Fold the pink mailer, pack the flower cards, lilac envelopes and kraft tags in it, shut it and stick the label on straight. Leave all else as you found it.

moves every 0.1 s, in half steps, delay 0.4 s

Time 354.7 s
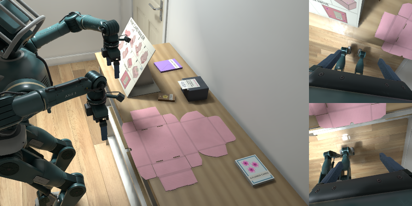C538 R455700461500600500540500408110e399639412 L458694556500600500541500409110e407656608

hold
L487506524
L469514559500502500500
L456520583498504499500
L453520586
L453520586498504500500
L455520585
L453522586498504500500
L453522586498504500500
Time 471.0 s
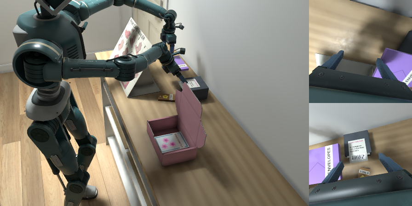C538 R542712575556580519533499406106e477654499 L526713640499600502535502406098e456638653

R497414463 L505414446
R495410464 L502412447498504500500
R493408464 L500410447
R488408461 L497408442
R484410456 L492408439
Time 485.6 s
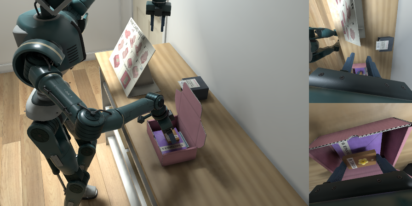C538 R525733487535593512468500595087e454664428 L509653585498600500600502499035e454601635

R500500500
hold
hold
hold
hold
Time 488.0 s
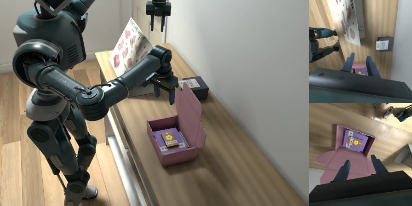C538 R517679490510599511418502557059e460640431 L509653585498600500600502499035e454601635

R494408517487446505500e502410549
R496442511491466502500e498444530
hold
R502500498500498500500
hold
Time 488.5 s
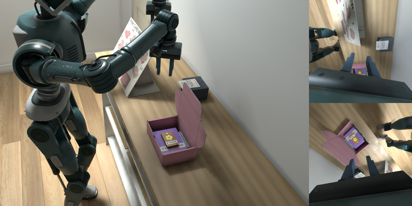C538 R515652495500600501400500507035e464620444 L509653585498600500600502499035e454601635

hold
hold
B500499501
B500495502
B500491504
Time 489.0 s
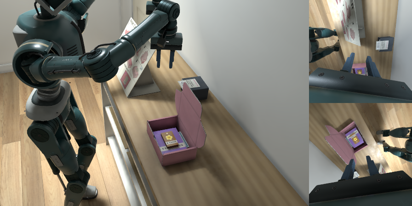C538 R515649495500600500400500502035e464618445 L509653585498600500600502499035e454601635

B501488507
B501485509
B501481510
B501478512
B501475513
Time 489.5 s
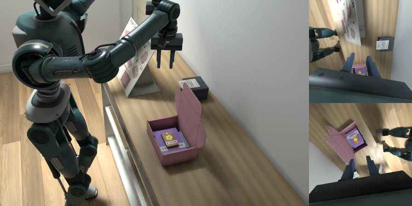C538 R516649494500600500400500500035e466618443 L508653583498600500600502500035e453601633

B501473515
B501470516
B501468517
B502466518
B502465520
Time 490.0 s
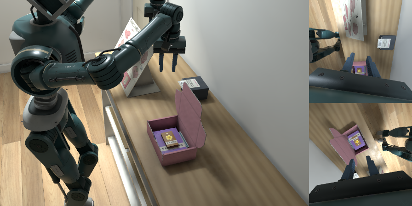C538 R518649487500600500400500496035e470618434 L507653576498600500600502505035e449601623

B502463520
B502462520
B502461521
B502461522
B502461521
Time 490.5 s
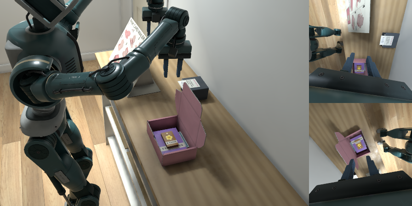C538 R522649478500600500401500489035e479618421 L505653566498600500599502512035e444601609

R500500500 B502462521
B502462521
B501463520
B501464519
B502466518
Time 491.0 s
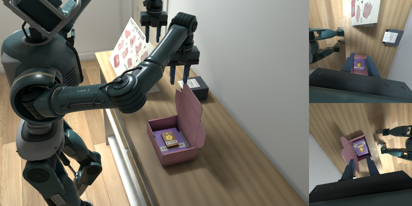C538 R528649467500600500402500481035e489618408 L503653553498600500598502520035e440601592

B502467518
B501470517
B501472515
B501475513
B501478512
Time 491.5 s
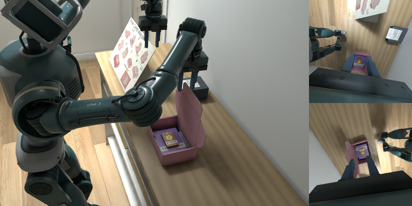C538 R534649458500600500403500474035e499618396 L503653542498600499596502527035e437601576

B501481511
B501484509
B501487507
B500490505
B500494503
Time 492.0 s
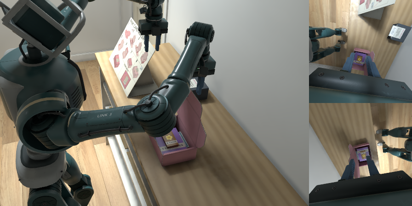C538 R538649452500600500405500469035e506618388 L503653535498600499595502531035e435601565

hold
hold
hold
hold
hold
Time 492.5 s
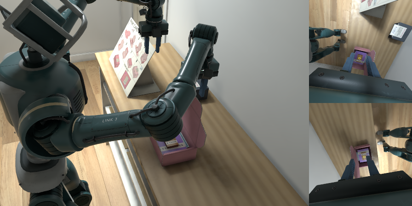C538 R540649450500600500405500467035e509618386 L503653532498600499594502533035e435601561

R500502500 L500502500
R500512500e500512500 L500512500e500512500
R500524500e500526500 L500524500e500526500
R500536500e500536500 L500536500e500536500
R500544500e501542498 L500544500e500540500
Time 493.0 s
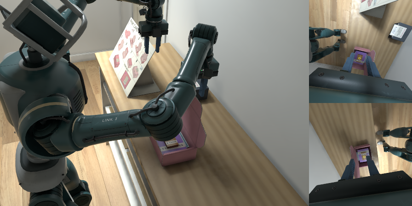C538 R540649451500600500405500467035e509618386 L503653532498600499594502533035e435601561

R500552500e501546498 L500552500e501544503
R500546500e501544498 L500546500e501544503
R500542500e500540500 L500540500e500540500
R500540500e500540500 L500540500e500540500
R500540500e500540500 L500540500e500540500
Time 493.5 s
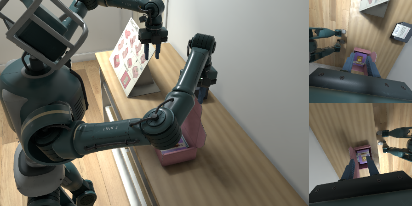C538 R539660451500600500405500467035e509628385 L503664532498600499594502533035e435611562

R500542500e500540500 L500542500e500542500
R500542500e500542500 L500542500e500542500
R500540500e500542500 L500542500e500542500
R500540500e500540500 L500540500e500540500
R500538500e500538500 L500538500e500540500
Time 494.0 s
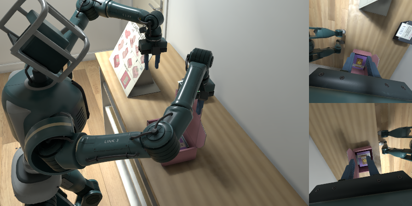C538 R539671451500600500405500467035e509639385 L503675532498600499594502533035e435622562

R500538500e500538500 L500538500e500538500
R500538500e500540500 L500538500e500538500
R500536500e500538500 L500536500e498538499
R500536500e499538502 L500536500e498538499
R500530500e498536503 L500530500e499536497
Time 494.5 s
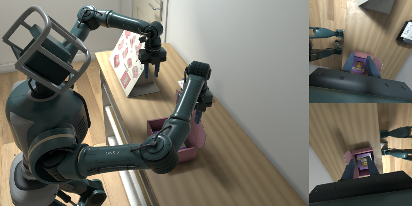C538 R539682451500600500405500467035e509650385 L503686532498600499594502533035e435633562

R500518500e498524503 L500518500e499526497
R500506500
hold
hold
hold
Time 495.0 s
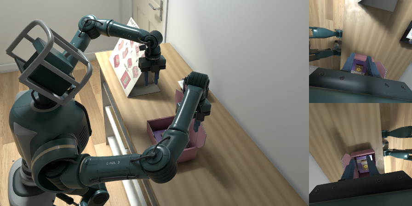C538 R540690451500600500405500468035e509659386 L503695532498600499594502533035e435642561

hold
R515494518e497482524 L537486485
R532486536499500502500e491466549 L575472469
R543492540e493470561 L593470463500502500500
R549502535e499490563 L596478470
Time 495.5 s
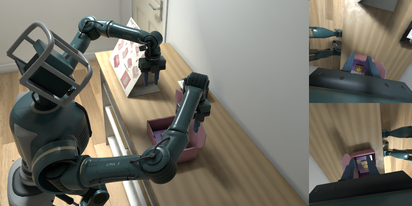C538 R540690451500600500405500467035e509659386 L503694532498600499594502533035e435642561

R548508532500500500500 L594494485
R546512528 L593508498
R531510519 L563510504
L524506503
hold
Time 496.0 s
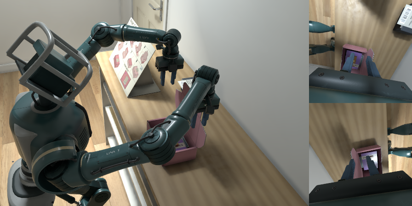C538 R551689460499600499405498468035e508654402 L526688525498600499595502532035e455644543

hold
L502500501
hold
R503510499502502501492 L501508498500502500491
R508532498 L504532500
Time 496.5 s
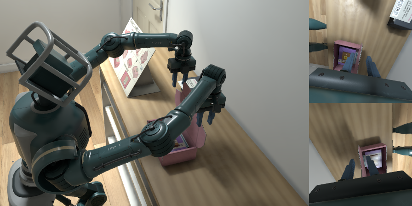C538 R554690462499600499405499468035e508656407 L534690526498600499595502532035e462649536

R508552498501502503485 L509552501500502500486
R505560499 L506560501
R500550500 L500550500
R498526499 L497526501
hold
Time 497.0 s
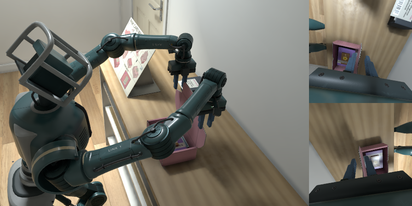C538 R556696462498600500405498469018e510659405 L535696526498600499595502531018e463651537

R500500500 L500500500
R500500500500500500484 L500500500500500500485
hold
hold
hold
hold
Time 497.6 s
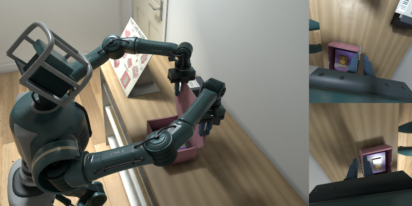C538 R556703461498600500405498469017e511662403 L535702526498600500595502531015e463653540

hold
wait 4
R494500499501522498500 L495500497501478498500
R487500499499544497500 L490500494501456498500
R484500500499552497500 L486500492501448498500e484480507
R486500501500552500500 L487500490501448498500
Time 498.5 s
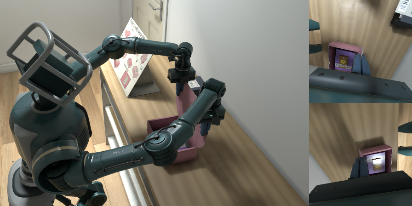C538 R556703461497600500405498469002e511662403 L535703526498600500595502531002e463653540

R485500502500552500500 L488500488501448498500
R486500503500552500500 L491500488500448500500
R485500505499552502500 L491500488498448499500
R485500505500552500500 L492502486498446499500
R484500507500552500500e494486494 L491502485499446497500
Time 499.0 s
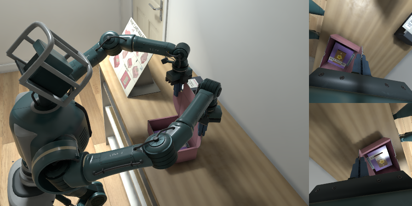C538 R552703461500600500400500508002e510660399 L532702524500600500576500565002e459649542

R484500507500552500500 L492502486499448497500
R485502509500552500500 L493502484499450497500
R485502509503552499500 L493502484500448496500
R485502509503552499500 L494504482499448495500e491490504
R483502508504552498500 L494504482500448493500e488490504
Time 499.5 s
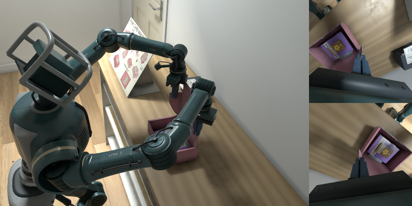C538 R548703462501600501416501554002e509657397 L530702521501600501536499593002e457645541

R480504506507552493500 L488506481499450486500
R475508503509548485500 L483510482502454478500
R471514498513538475500 L475516483504464470500e455470524
R466520494518528467500 L469522486508474460500e448470527
R467526489518516459500 L465530488509484454500e448476527
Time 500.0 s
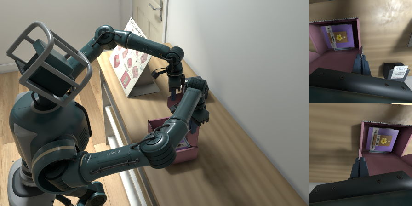C538 R544704465507600503450501587003e508654394 L528703516506600502488499599002e453641542

R466530486515508456500 L463534491512494453500e458486526
R471534487514502454500 L465538495515498456500e477498523
R475538487515500453500 L469542497516500454500e496514521
R478542486513500452500 L473546498516502454500e520534521
R482544487513500452500 L477548500516502454500e539544512
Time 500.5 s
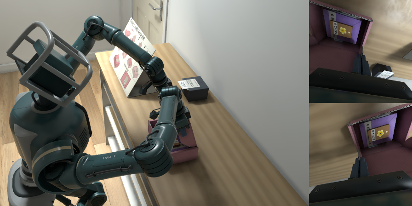C538 R535709465539591513473498596003e504650382 L521708511539591513465502594002e441634547

R487546490514500450500 L483550501516500454500
R492544490515502456500 L486546501514498457500
R494526494511502474500 L490530501506498475500
R500504496504502493500 L498510503499500495500
R508484498493500515500 L505490508494500517500
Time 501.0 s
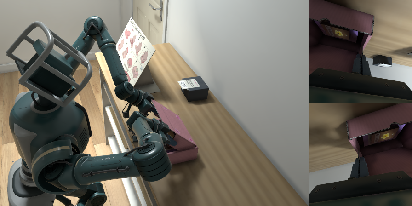C538 R528720462574562525470499595003e507654385 L514719509575561525468501595002e448641549

R514470499488500530500e474460458 L510476511491500534500e450482540
R518464502487500537500e469456458 L514470511489500540500e446482542
R520462503487500537500e473466467 L516468512488500539500e455480524
R520462503487498537500e481474477 L516468512488500539500e467478512
R518462502488498535516 L515468509489502538516
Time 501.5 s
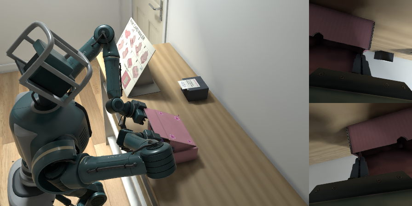C538 R527722462579555526469500595003e506654385 L513721509580554526469500595002e448643550

R513474501494500522500 L509480508493502524500
L505490503496500507500
hold
hold
hold
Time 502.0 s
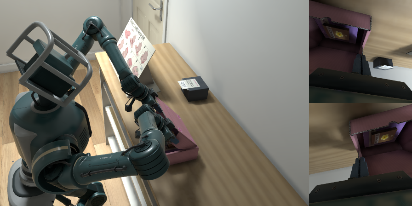C538 R531713462555582518468501595010e502647380 L516713511555581519470498595009e441639554

L500500500
R496496500 L497496498
R478474494501498494500 L479474492501500494500
R465454481505496491507 L459456494501500491507
R473458453517488503500 L459470529494502499500
R492478432528484519509e459554360 L473498570483506508515e429534574
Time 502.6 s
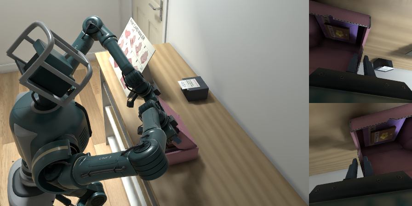C538 R532713463554582518468500595019e502647380 L517712511555582518470499595018e441639554

R505490449534490537500e465564385 L494518587478508517500
R503490480535500550503e480554434 L508524582479506520516
R504490498535506554500e492544463 L536534569483504527500
R504490500534506556504 L561540549489500533523
R504488500534506556500 L576542537493500535500
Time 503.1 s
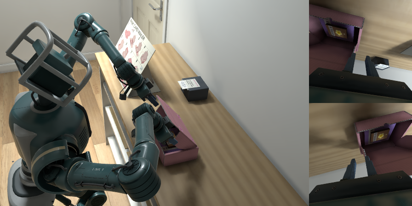C538 R527705452547581535461484591028e494654356 L509707519554583510473506596034e426643567

R503484502535508554503 L577544535494500534522
R501484505533506550500 L574542533493498531500
R501486505531506549503 L571538529494498529516
R502486504530506551500 L569536509495500527500
R502484504533506553503 L567534482495500523500
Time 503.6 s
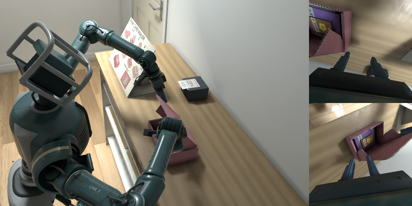C538 R527702451507580560485441580038e493666349 L522717535529596497472511595070e441653565

R502484504535506554500 L553528448499500513500
R502484504535506554503 L539520421
R501482505535506554500 L531512407
R502482504535506554503 L529510403
R504484505535508554500 L527514402500498500500
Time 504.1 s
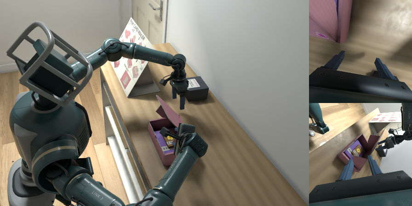C538 R528698452478554581524422558044e495675348 L540727536504600491469509594090e465667546

R504484505532508555500e498530499 L527514402
R503490502524504538500e500518500 L519508430
R502496501511502516500 L508502472
hold
L499500502
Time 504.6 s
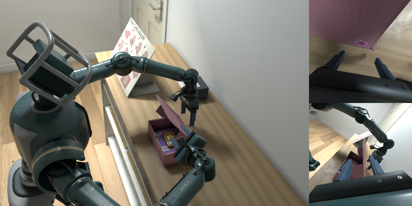C538 R528693454467511594566432531050e495685347 L548731510503600492468509594090e474672527

hold
R500500500500500500497
R491500515499500497497 L497502501
R477502538500498496484 L491504499
R475504548500498496500 L487504499500502500500
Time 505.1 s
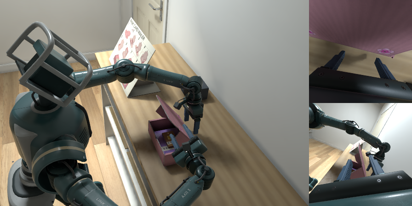C538 R529693454468499595575438524050e495686347 L550732504503600492468509594090e475673524

R481502547499500497480 L485504498
R486500538 L489504495
R489500529500500500475
R495500516
R499500506
